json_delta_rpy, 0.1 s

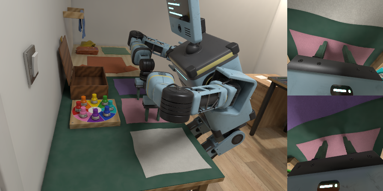R 344 -109 15, 0 0 -100, -100 -3 0, 50. L 339 117 15, 0 0 -100, 100 2 0, 50. Base. Camera 594 910 551, -22 -87 -44, -98 19 11

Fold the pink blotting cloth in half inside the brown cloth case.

{"right": {"position": {"x": -0.1, "y": 0.1, "z": -2.4}}, "left": {"position": {"x": -0.1, "y": 0.0, "z": -1.9}}}
